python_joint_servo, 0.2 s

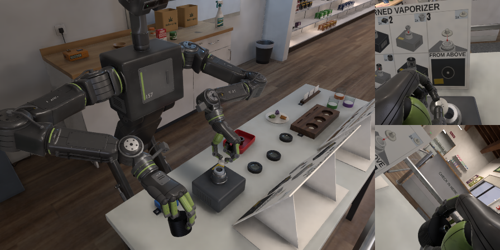R joints 105 69 -119 121 -160 48 -106, 541 -297 168, 44 -13 -89, 89 18 42, 46, tips 15 15 124, 24 75 126, 7 77 126, -10 43 56, -22 42 51. L joints 70 25 -81 121 29 -89 120, 459 -25 139, 17 -47 -87, -94 -33 0, 1, tips 18 -35 106, 19 -57 108, 6 -45 63, -10 -42 56, -22 -42 51. Torso joints 449. Base. Camera 870 -567 734, -61 57 -55, 70 72 -3
right.servo_j([1.833, 1.210, -2.076, 2.106, -2.793, 0.831, -1.856])
right.gripper.move(0.046)
right.move_thumb(0.015, 0.015, 0.124)
right.move_index(0.024, 0.075, 0.126)
right.move_middle(0.007, 0.077, 0.126)
right.move_ring(-0.010, 0.043, 0.056)
right.move_little(-0.022, 0.042, 0.051)
left.servo_j([1.228, 0.436, -1.422, 2.115, 0.509, -1.552, 2.093])
left.gripper.move(0.001)
left.move_thumb(0.018, -0.035, 0.106)
left.move_index(0.019, -0.057, 0.108)
left.move_middle(0.006, -0.045, 0.063)
left.move_ring(-0.010, -0.042, 0.056)
left.move_little(-0.022, -0.042, 0.051)
torso.move(0.449)
base.move(0.000, 0.000, 0.000)

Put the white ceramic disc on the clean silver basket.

right.servo_j([1.833, 1.211, -2.076, 2.106, -2.792, 0.831, -1.857])
right.gripper.move(0.030)
right.move_thumb(0.017, 0.043, 0.118)
right.move_index(0.022, 0.064, 0.124)
right.move_middle(0.007, 0.062, 0.122)
right.move_little(-0.021, 0.042, 0.051)
left.servo_j([1.216, 0.407, -1.433, 2.096, 0.489, -1.555, 2.102])
left.gripper.move(0.000)
left.move_thumb(0.019, -0.043, 0.103)
left.move_index(0.020, -0.049, 0.103)
left.move_ring(-0.010, -0.042, 0.057)
left.move_little(-0.021, -0.041, 0.052)
